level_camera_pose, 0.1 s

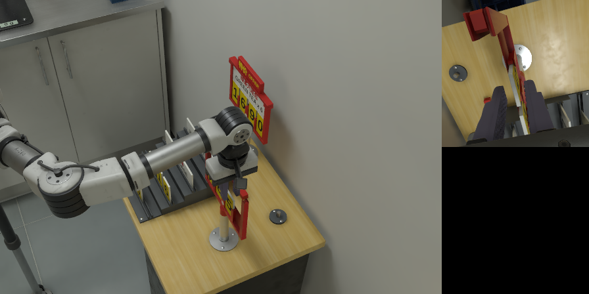R 37 1053 835, -1 100 0, -91 -1 -42, 22. Camera 1288, 1 73 68, 100 -1 0
R509763459499600500409499458022

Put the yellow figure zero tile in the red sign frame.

R504755456499600500409499458025
